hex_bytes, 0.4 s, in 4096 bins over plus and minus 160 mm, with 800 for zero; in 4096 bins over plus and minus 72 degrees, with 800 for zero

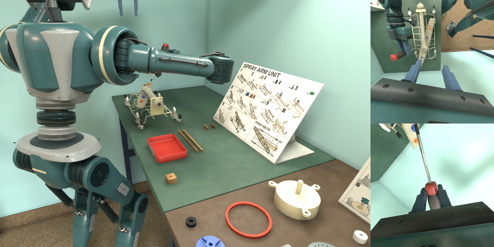R -124 205 1228, -36 16 92, -85 -46 -25, 27. L -250 -4 1157, -2 100 0, -99 -2 -12, 52. Base. Camera 466, 0 42 91, 100 0 0

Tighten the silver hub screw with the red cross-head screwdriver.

8259208336ED81371EFFF75476587C8058036A4869800800800
